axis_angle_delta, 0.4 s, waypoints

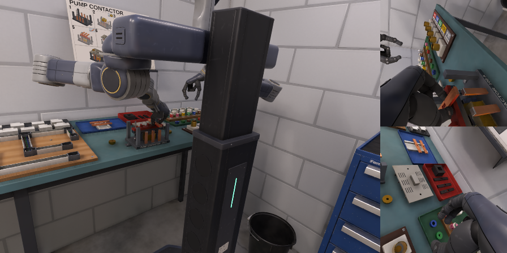R 400 -305 181, 0 0 -100, 82 58 0, 37, tips 15 21 124, 24 73 126, 6 73 125, -10 40 66, -22 39 59. L 323 -40 90, 55 -2 -83, -1 100 -3, 3, tips 15 -34 124, 16 -59 125, 7 -45 63, -10 -43 56, -22 -42 51. Base. Camera -472 450 390, 71 -63 -31, -63 -77 9

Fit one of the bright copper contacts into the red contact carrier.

right position: 0.0 0.0 0.0; gripper: 3.8; thumb: 0.0 -0.1 0.0; index: 0.0 0.0 0.0; middle: 0.0 0.0 0.0; ring: 0.0 0.0 0.0; little: 0.0 0.0 0.0
left position: 0.0 0.0 -0.1; rotation: 0.18 0.96 0.20 0.1; gripper: 0.9; thumb: 0.1 0.5 0.0; index: 0.0 -0.5 0.0; middle: 0.0 0.0 0.0; ring: 0.0 0.0 0.0; little: 0.0 0.0 0.0
base: 0.0 0.0 0.0
